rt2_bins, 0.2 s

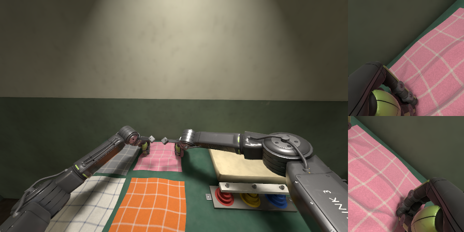R 620 0 814, 1 7 -100, 99 15 2, 0, tips 17 49 120, 24 54 125, 7 48 122, -10 43 56, -22 42 51. L 630 183 815, 0 -3 -100, -99 17 -1, 0, tips 14 -37 125, 23 -46 124, 6 -58 125, -10 -40 66, -21 -39 59. Base. Camera 115 4 1307, 90 3 -44, 4 -100 0

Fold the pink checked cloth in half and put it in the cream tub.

0 128 128 128 128 128 128 255 128 128 128 128 128 128 128 128 128 128 128 128 128 128 128 128 128 129 128 128 128 255 128 125 128 128 128 128 128 129 128 128 128 128 128 128 128 128 128 128
